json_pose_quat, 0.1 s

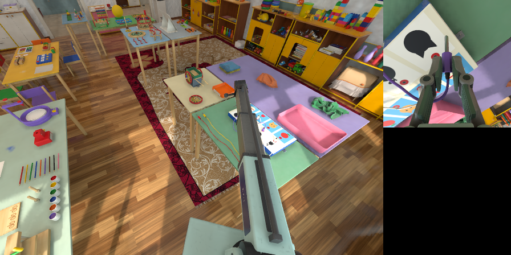R 1046 38 145, 35 -14 -93, 93 16 32, 14. Base. Camera 31 187 944, 64 15 -75, 22 -98 0
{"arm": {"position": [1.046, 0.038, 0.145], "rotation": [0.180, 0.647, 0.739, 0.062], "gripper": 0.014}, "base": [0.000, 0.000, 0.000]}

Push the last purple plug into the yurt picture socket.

{"arm": {"position": [1.059, 0.009, 0.153], "rotation": [0.229, 0.578, 0.783, 0.002], "gripper": 0.000}, "base": [0.000, 0.000, -0.001]}
